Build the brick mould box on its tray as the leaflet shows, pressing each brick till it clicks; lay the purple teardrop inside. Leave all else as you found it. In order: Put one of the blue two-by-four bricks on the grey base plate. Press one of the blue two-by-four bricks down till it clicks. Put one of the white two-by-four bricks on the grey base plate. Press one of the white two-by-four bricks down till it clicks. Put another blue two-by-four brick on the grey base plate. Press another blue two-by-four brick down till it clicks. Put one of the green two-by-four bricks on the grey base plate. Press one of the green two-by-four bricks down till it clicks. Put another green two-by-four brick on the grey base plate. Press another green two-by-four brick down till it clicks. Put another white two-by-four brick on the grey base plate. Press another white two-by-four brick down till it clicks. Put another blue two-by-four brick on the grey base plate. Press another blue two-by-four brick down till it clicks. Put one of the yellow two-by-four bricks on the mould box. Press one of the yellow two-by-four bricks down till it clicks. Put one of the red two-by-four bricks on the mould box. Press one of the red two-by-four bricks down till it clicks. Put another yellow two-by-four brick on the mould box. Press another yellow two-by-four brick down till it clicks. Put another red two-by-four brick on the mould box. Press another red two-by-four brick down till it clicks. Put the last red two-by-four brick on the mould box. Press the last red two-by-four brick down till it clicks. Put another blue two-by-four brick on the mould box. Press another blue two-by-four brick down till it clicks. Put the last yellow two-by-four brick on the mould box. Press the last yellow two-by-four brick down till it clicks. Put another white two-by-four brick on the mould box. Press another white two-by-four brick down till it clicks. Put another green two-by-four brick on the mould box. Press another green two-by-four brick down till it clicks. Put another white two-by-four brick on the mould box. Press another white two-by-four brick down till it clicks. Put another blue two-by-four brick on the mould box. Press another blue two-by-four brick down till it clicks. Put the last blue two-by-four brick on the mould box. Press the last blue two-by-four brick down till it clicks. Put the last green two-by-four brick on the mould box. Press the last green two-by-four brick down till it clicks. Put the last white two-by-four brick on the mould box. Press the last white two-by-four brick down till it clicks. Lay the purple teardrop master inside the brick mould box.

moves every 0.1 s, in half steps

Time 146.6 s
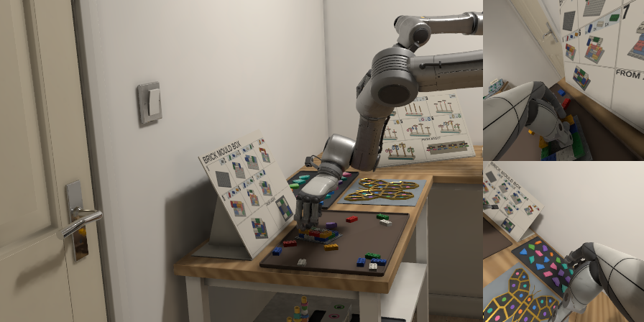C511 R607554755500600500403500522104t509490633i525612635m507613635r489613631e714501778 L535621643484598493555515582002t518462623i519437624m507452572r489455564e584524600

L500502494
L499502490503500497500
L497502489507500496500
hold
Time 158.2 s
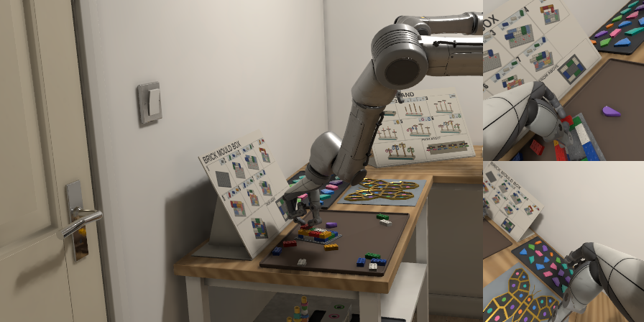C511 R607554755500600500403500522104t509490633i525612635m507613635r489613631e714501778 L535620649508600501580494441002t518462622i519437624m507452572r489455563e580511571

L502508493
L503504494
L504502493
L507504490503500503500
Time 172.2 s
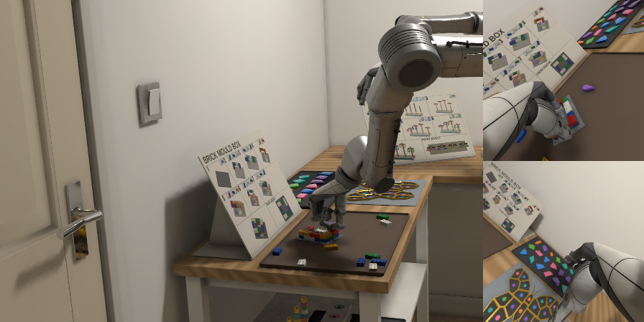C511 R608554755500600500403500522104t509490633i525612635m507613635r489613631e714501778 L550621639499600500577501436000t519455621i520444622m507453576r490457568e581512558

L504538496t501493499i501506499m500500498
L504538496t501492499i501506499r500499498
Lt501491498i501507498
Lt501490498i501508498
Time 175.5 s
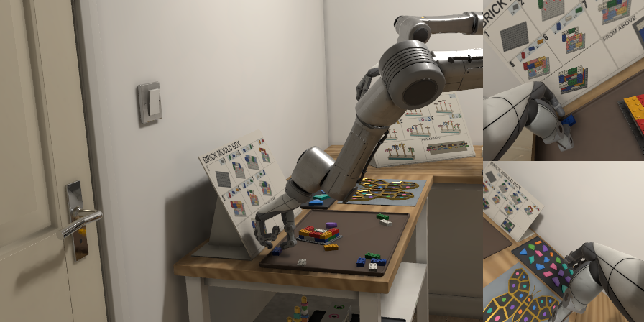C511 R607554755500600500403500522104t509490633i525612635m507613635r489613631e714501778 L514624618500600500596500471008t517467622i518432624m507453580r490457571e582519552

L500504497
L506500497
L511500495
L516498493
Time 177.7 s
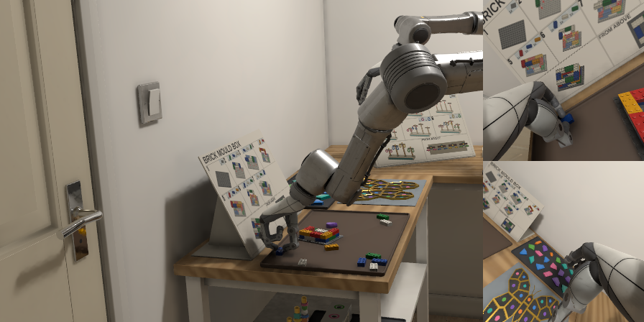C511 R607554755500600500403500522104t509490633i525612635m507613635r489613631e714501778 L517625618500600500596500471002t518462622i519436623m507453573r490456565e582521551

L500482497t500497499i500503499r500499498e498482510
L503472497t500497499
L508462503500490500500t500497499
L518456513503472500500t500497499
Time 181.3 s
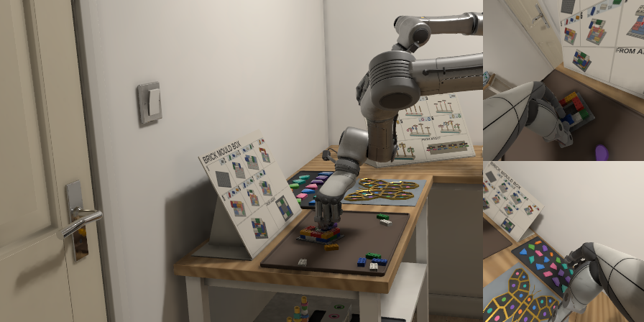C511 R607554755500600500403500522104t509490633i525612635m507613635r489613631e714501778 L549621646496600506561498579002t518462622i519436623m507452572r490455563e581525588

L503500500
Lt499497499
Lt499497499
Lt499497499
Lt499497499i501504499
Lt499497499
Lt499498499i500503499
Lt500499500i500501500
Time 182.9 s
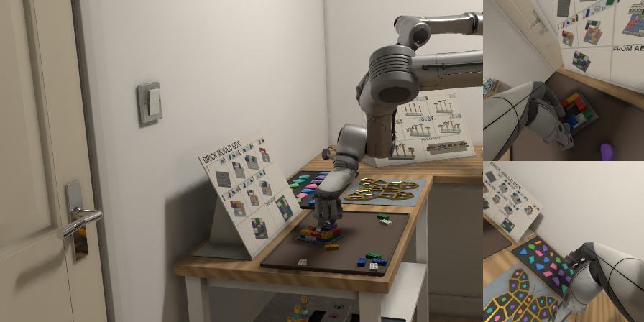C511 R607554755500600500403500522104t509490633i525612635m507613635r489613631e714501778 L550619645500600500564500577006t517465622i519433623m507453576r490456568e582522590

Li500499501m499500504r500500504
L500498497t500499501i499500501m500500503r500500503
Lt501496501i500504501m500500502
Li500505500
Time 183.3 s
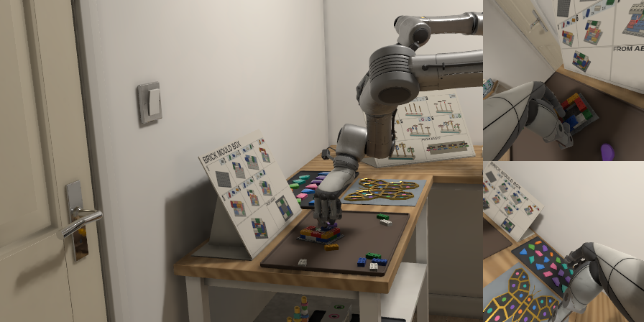C511 R607554755500600500403500522104t509490633i525612635m507613635r489613631e714501778 L550619644500600500564500577004t517463623i518434624m507453580r490456572e582522590

Lt501495500i501506500
Lt501494500i501506500
Lt501494500i501506500
Lt501494500i500506500
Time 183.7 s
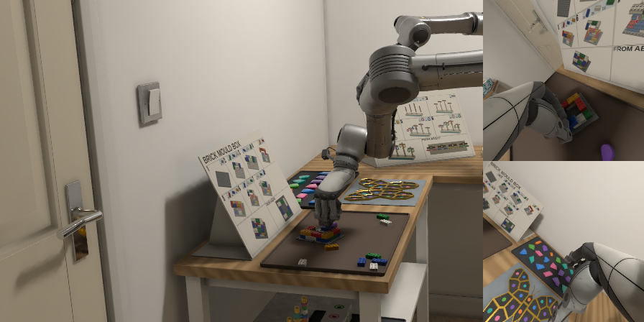C511 R607554755500600500403500522104t509490633i525612635m507613635r489613631e714501778 L549619644500600500564500577000t518457623i520441624m507453580r490456572e582522590

Lt500496498i500504498
L501500499t501489495i502511494m500500498r500500498
L501508499t502486494i503513492m500500496r500500497
L503518497t500493498i501507497r500500497
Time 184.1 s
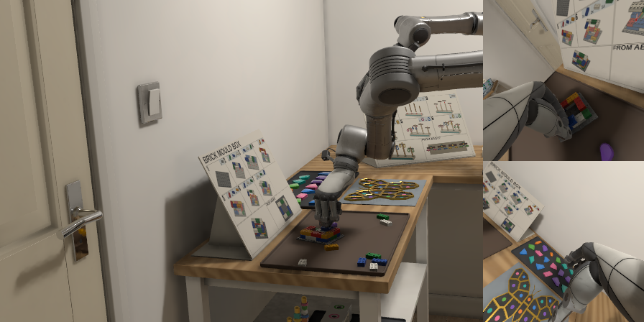C511 R607554755500600500403500522104t509490633i525612635m507613635r489613631e714501778 L549620644500600500564500577000t519454622i520444623m507453577r490456569e582523590

L503524497t500498500i500502499m500500497r500500497
L503530497m500500497r500500497
L503534497t501494498i501506498m500500497r500500497
L502536496t503485495i503514494m500500497r500499498
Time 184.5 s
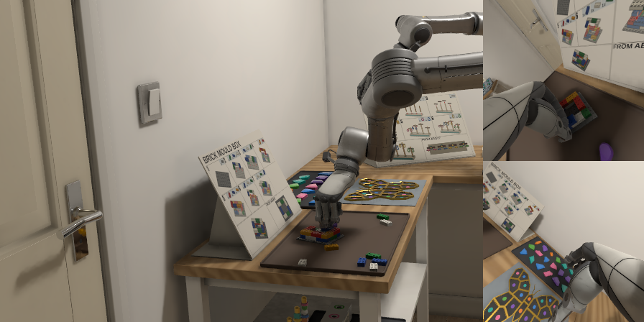C511 R608554755500600500403500522104t509490633i525612635m507613635r489613631e714501778 L549621644499600501564500577000t519455620i520443621m507453574r490456566e582524590

L502536496t505477490i505521488m500500497r500499498
Lm500500497r500499497
Lt503477490m500500497
Lt502479493i504518491m500499498r499499497
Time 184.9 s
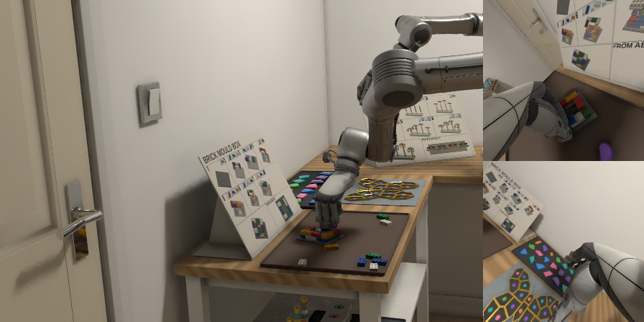C511 R608554755500600500403500522104t509490633i525612635m507613635r489613631e713502778 L550621644499600501564500577000t519454619i520445620m507453570r490455563e582525590

L501532499t502482493i503516493
L501514499t501489496i502510496m500500502r500500501
L501494499t499503501i500496501m500500504r500501506
L500480497t498513503i498487503m500501510r501503508e498484504
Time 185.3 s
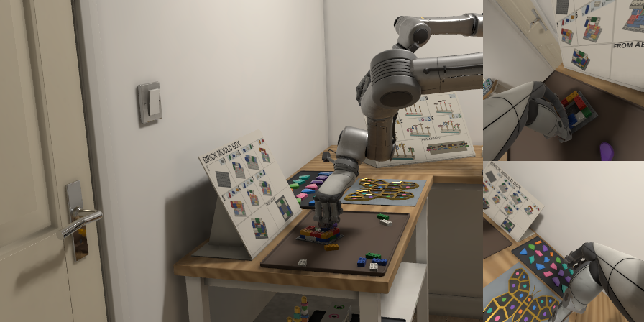C511 R607554755500600500403500522104t509490633i525612635m507613635r489613631e713502778 L549621644500600500564500577000t519456620i521442622m507452572r489456565e582524590

L500470497500502500500t497513502i497486502r500502507e499474501
L506468494500518500500i497490501r500500505
L506474489500536500500m500500502
L500478483500550500500
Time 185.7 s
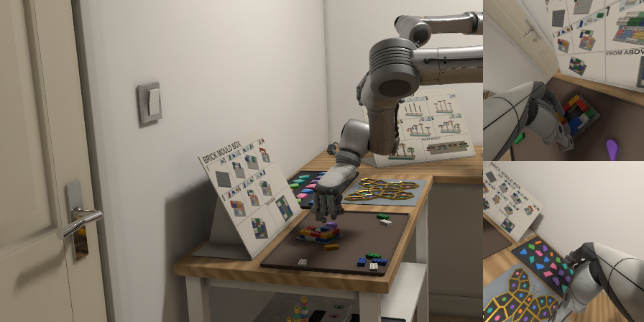C511 R607554755500600500403500522104t509490633i525612635m507613635r489613631e714501778 L550615643500600500576500565010t517468622i518430623m507453580r489456572e581518586

L496480479500560500500t500501500
L496484476500564500500e497468439
L496486473500564500500e499470429
L498488472501564499500e502476426
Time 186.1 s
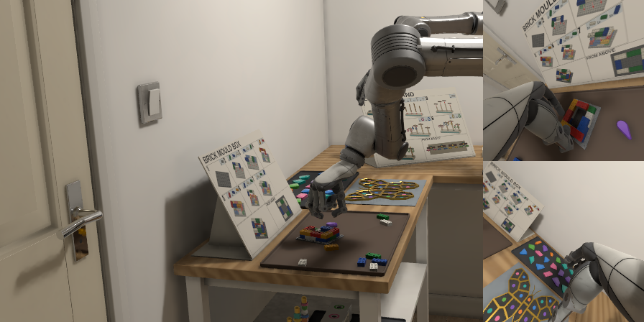C511 R607554755500600500403500522104t509490633i525612635m507613635r489613631e714501778 L548612639500600499597500526011t517468622i518430623m507453580r489456572e580512574

L496490470503564500500e505482424
L495494469503564500500e507488424
L495494469501564499500e510490424
L497498467501564499500e513492424
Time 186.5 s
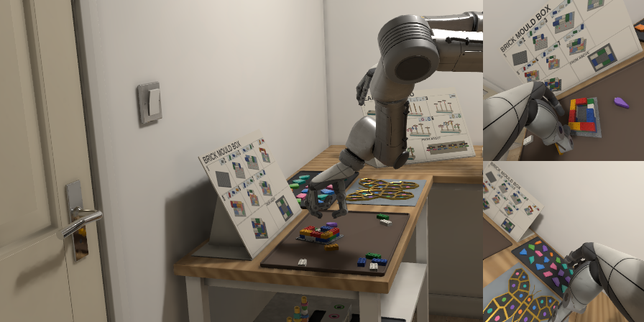C511 R607554755500600500403500522104t509490633i525612635m507613635r489613631e714501778 L547611633500600499598500480011t517468622i518430623m507453580r489456572e582508558

L495500466503564500500e514498431
L494500467503564500500
L495502469501564499500
L495506469501564499500
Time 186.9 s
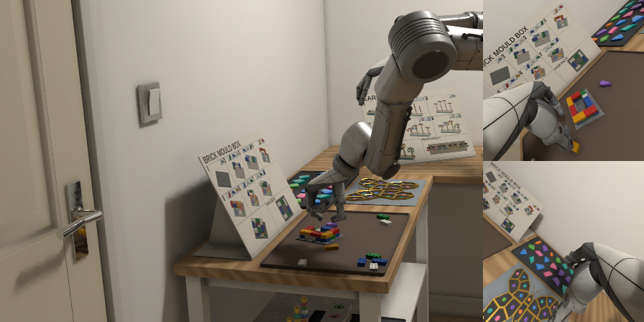C511 R607554755500600500403500522104t509490633i525612635m507613635r489613631e714501778 L546611627500600499579499438011t517468622i518430623m507453580r489456572e585506545

L494508470501564499500
L494508470501564499500
L494510470501562499500
L495512474503560500500
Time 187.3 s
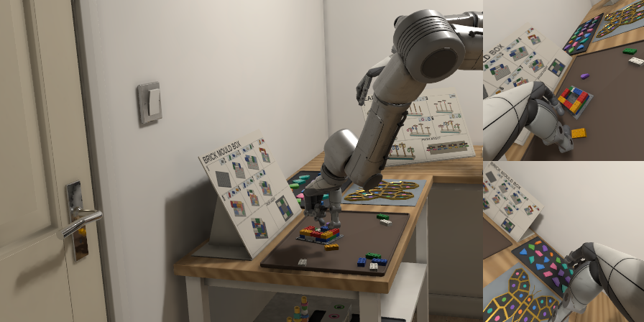C511 R607554755500600500403500522104t509490633i525612635m507613635r489613631e714501778 L545614622500600499543499410011t517468622i518430623m507453580r489456572e586506540

L495514477501556499500
L498514483501546499500
L497510489500534500500
L499506493500518500500
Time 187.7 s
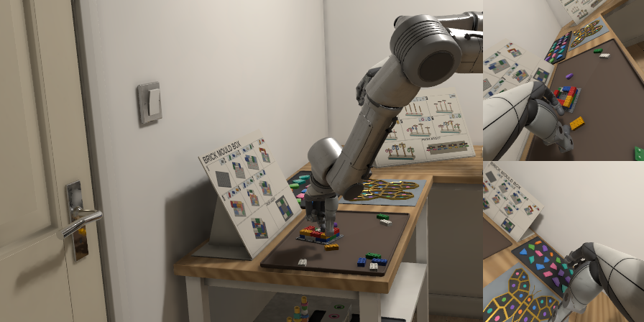C511 R607554755500600500403500522104t509490633i525612635m507613635r489613631e714501778 L544616619500600500514500401011t517468622i518430623m507453580r489456572e585508542

hold
L501498499
hold
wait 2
L516510502
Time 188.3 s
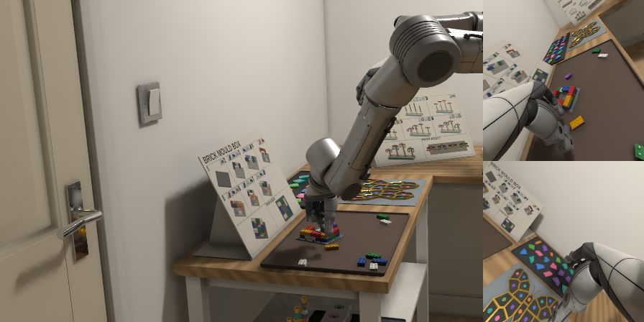C511 R607554755500600500403500522104t509490633i525612635m507613635r489613631e714501778 L544616619500600500514500401011t517468622i518430623m507453580r489456572e585508542

L528522503500502500500
L530530502
L521530502
L511524500
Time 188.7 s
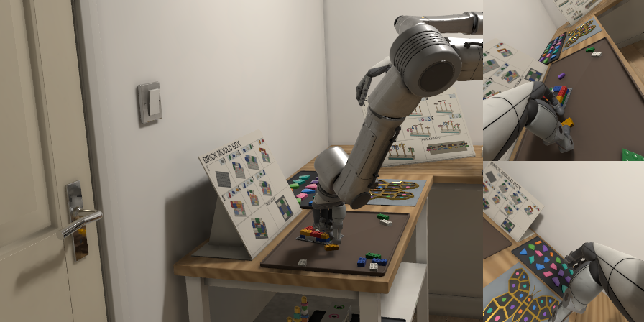C511 R607554755500600500403500522104t509490633i525612635m507613635r489613631e714501778 L549622620500600500513500401011t517468622i518430623m507453580r489456572e585512541

L504518499
L500510497
L501506499
L503502497
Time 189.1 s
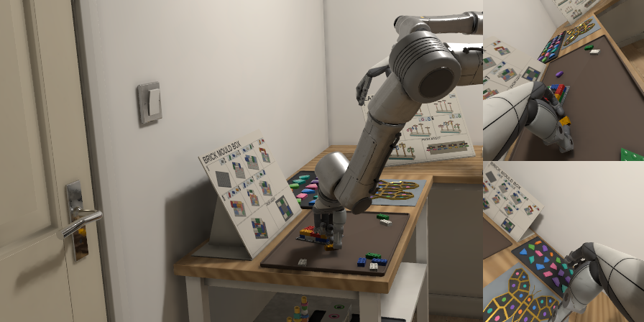C511 R607554755500600500403500522104t509490633i525612635m507613635r489613631e714501778 L549625620500600500513500401011t517468622i518430623m507453580r489456572e585515541

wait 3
Lt500497500i500503500
Lt501495500i501504500
Li501504500
Lt501495500i501504500
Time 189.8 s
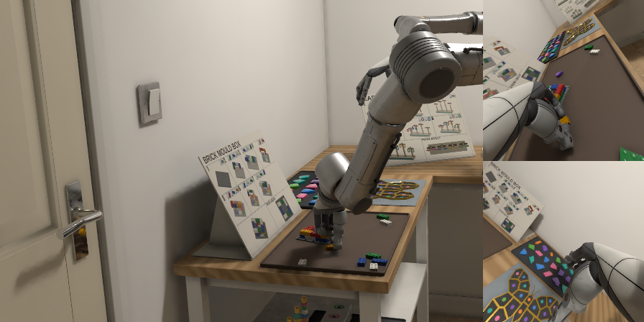C511 R607554755500600500403500522104t509490633i525612635m507613635r489613631e714501778 L550625620500600500513500401005t517465622i519433623m507453580r489456572e585515541

Lt500499500i499500500
Lt500497499i500503499m500500499r500500498
Lt500496499i500503499m500500496r500500497
Lr500500497
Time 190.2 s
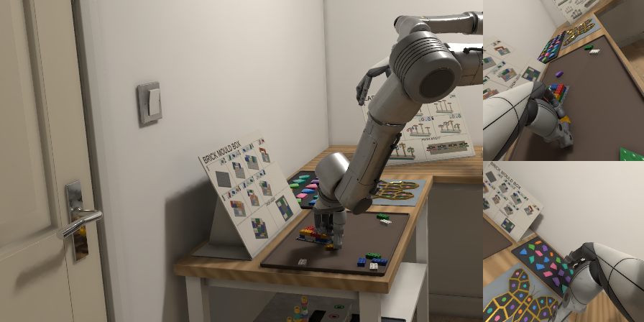C511 R607554755500600500403500522104t509490633i525612635m507613635r489613631e714501778 L550625620500600500513500401002t518462622i519436623m507453578r489456569e585515541

L501496499i500503499m500500496r500500497
L501490499t500496499m500500497r500500497
L501482499m500500497r500500497
L501472499m500500497r500500497
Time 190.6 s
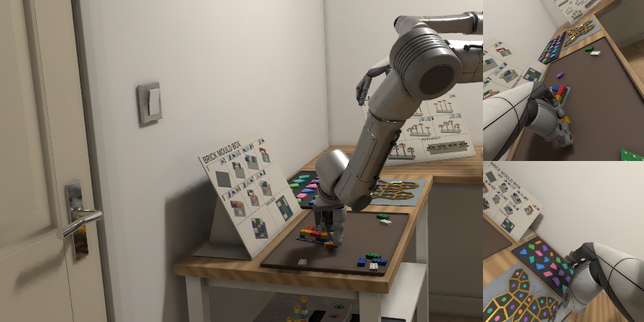C511 R607554755500600500403500522104t509490633i525612635m507613635r489613631e714501778 L550623620500600500513500401001t518461622i519436623m507453574r489456566e585514541

L501462504500508500500i500504499m500499498r500499498
L497454517501522499500
L492454538503536497500e486480555
L487460559503546494500e481496576
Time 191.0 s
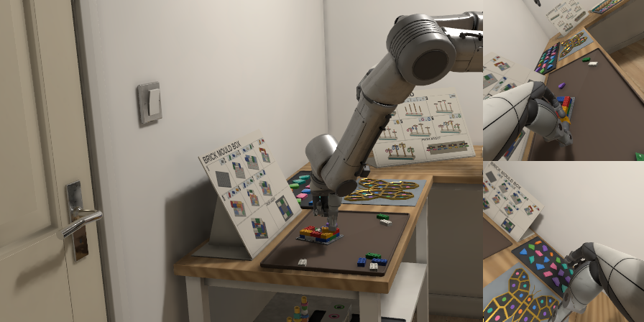C511 R607554755500600500403500522104t509490633i525612635m507613635r489613631e714501778 L548614625501600501495501400002t518462622i519436624m507452572r489455564e584508546

L484472576503552494500e477526591
L481486584503552494500e478552601
L483504580502552493500e482578606
L484518576502550493500e492596616
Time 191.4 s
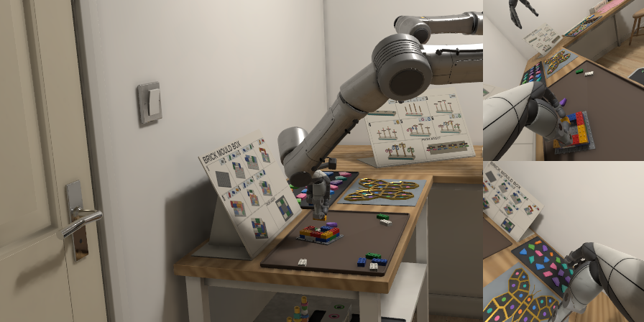C511 R607554755500600500403500522104t509490633i525612635m507613635r489613631e714501778 L545612642506600501458503409002t518462622i519436624m507452572r489455564e580516566

Re494506503 L489526561502542496500e500598608
L493528542500532497500e511594589
L497516523501520499500e513568563
Le508540531
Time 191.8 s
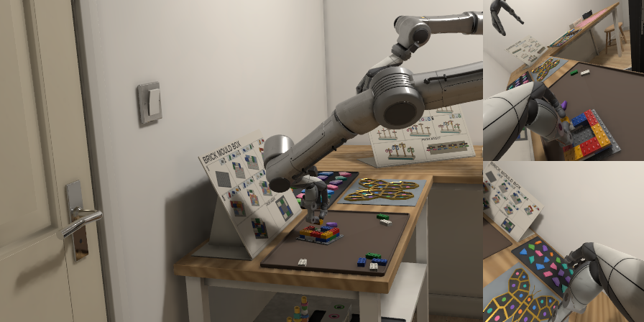C511 R607554755500600500403500522104t509490633i525612635m507613635r489613631e714500778 L543618651509600500441506420002t518462622i519436624m507452572r489455564e581533583

hold
L502498496499500501500
hold
hold
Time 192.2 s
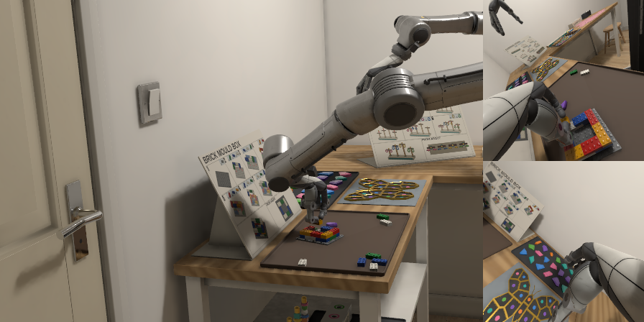C511 R607554755500600500403500522104t509490633i525612635m507613635r489613631e714500778 L543618651509600499441505420002t518462622i519436624m507452572r489455564e582534584

hold
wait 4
L506498497
hold
hold
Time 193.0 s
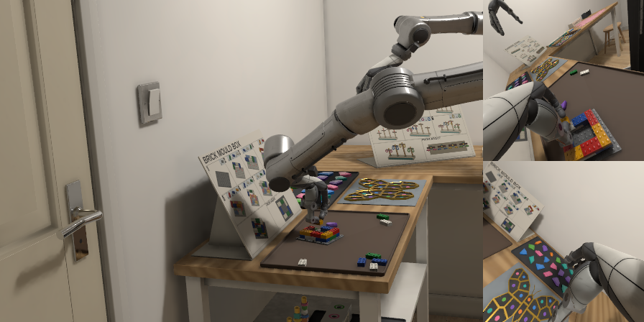C511 R607554755500600500403500522104t509490633i525612635m507613635r489613631e714501778 L543618651509600499441505420002t518462622i519436624m507452572r489455564e582533584

hold
L503498500497500503500
L504500502493500507500
L506506500490498510500
L509510497490496510500e497498503
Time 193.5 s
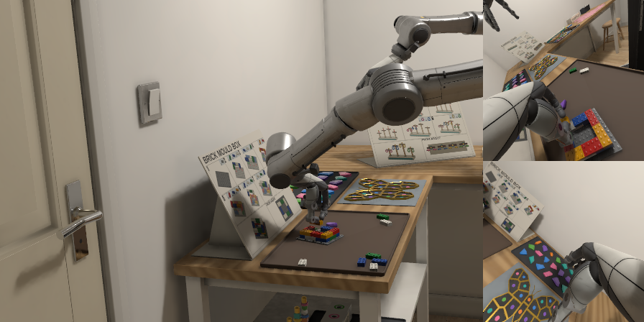C511 R607554755500600500403500522104t509490633i525612635m507613635r489613631e714500778 L544618651505600495441499419002t518462622i519436624m507452572r489455564e581531584

L509510495494496506500e499506499
L507506493e502514493
L506506492500498500500e500518497
L504508493e503516500
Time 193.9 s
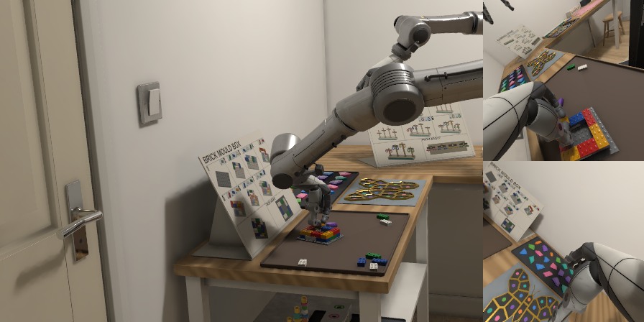C511 R607554755500600500403500522104t509490633i525612635m507613635r489613631e714500778 L544620650503600492443495418002t518462622i519436624m507452572r489455564e581531582

L503504494e503512503
L502500493500498500500e501508501
L500500492503496497500e501512499
L499500490507498496500e502518496
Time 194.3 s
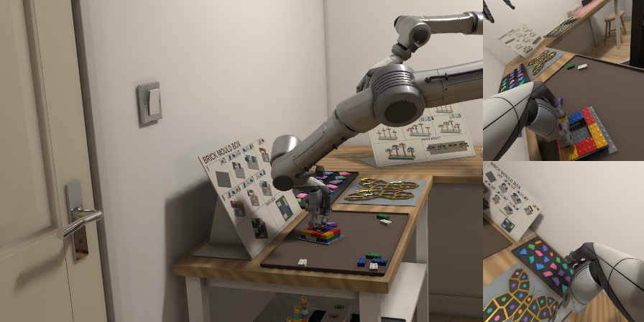C511 R607554755500600500403500522104t509490633i525612635m507613635r489613631e714500778 L544621650503600493444496417002t518462622i519436624m507452572r489455564e581532581

L499500490512506492500e506534506
L499500493513512490500
L500500497512508492500
L503500500506500494500
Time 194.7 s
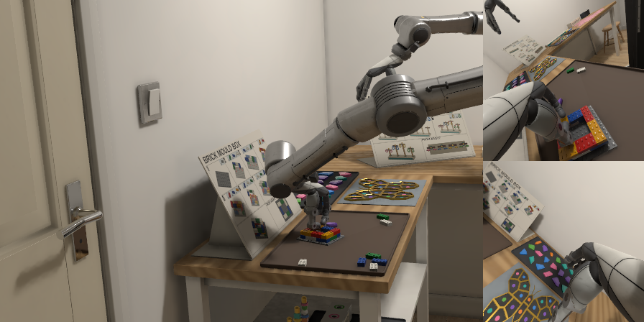C511 R607554755500600500403500522104t509490633i525612635m507613635r489613631e714501778 L544621649509600500440506420002t518461622i519436624m507452572r489455564e582538582

L503500500503498497500
hold
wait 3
L504498499t500498499i500502499
Lt500499500i500500501
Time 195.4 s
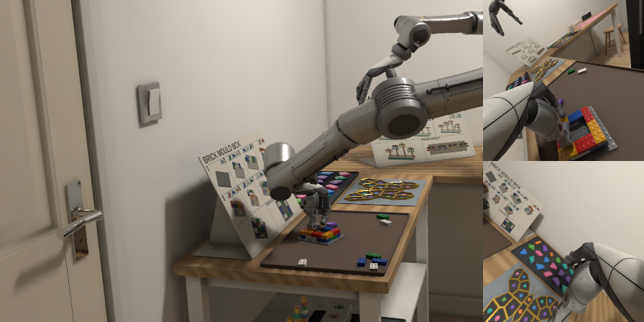C511 R607554755500600500403500522104t509490633i525612635m507613635r489613631e714501778 L544621649510599502441507420002t518462622i519436624m507452572r489455564e582538582

L503496500t500501500i500499500
L501494499
L503492497t500502500i500498500
L501488499500502503500t500503500i500497500m500500502r500500501
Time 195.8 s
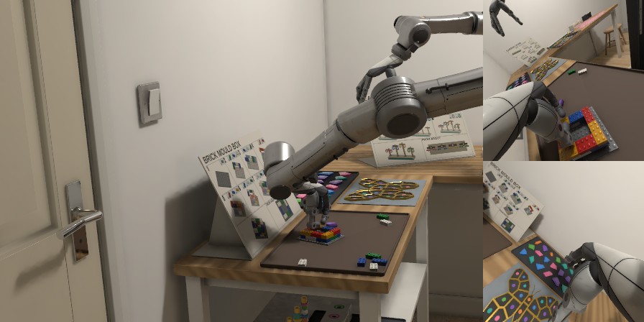C511 R607554755500600500403500522104t509490633i525612635m507613635r489613631e714500778 L544620649510599502441507420004t517463622i519435624m507452572r489455564e582538581

L497488506498508513500m500501505r500501504
L493490513497512520500t500502500m500501506r500501505
L496494510498510516500m500500505r500501505
hold
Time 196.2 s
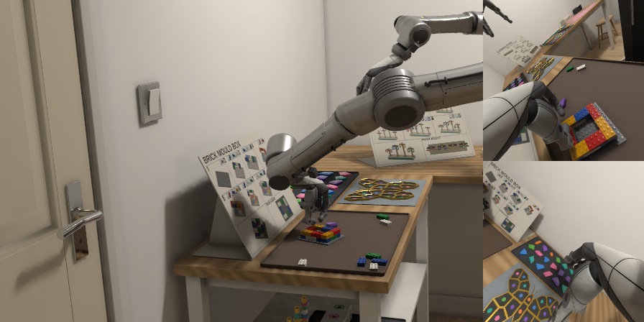C511 R607554755500600500403500522104t509490633i525612635m507613635r489613631e714500778 L542619651500600500435500424007t517466622i519432624m507453578r489456570e582534583

L503498497m499500502r500500502
Lr500500501
Lt500498500i500502500m500500501
Lt501495500i500505500
